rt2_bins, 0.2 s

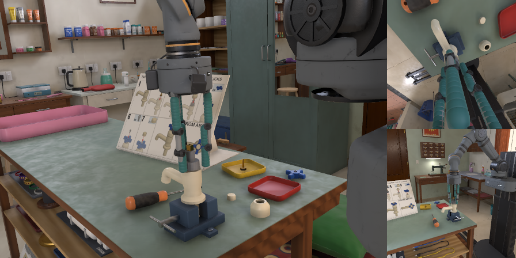R 530 24 143, -1 0 -100, 30 -95 0, 41. Base. Camera 24 435 365, 75 -62 -24, -65 -76 -6

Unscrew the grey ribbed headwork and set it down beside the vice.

0 128 128 128 127 128 37 172 128 128 128
